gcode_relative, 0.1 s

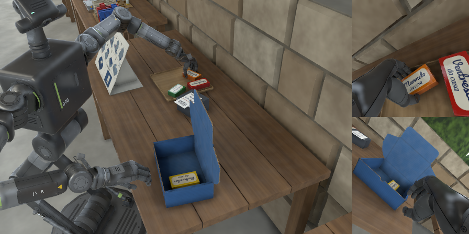R 419 -198 152, 30 30 -91, 64 64 42, 31, tips 15 24 124, 21 70 125, 4 69 126, -12 70 121, -27 72 110. L 322 725 28, 0 0 -100, -46 -89 0, 51, tips 15 -13 125, 21 -79 125, 4 -79 125, -13 -79 122, -28 -90 109. Base. Camera 810 -832 973, -28 74 -61, 95 31 -6

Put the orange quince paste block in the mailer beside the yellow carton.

T1 G91 G1 X0.0 Y0.0 Z0.0 A0.0 B0.0 C0.0 S30.8
T2 G91 G1 X0.4 Y0.3 Z5.9 A0.0 B0.0 C0.0 S34.9
T2 M100 (index) -0.4 1.1 0.0
T2 M100 (middle) -0.1 1.0 0.0
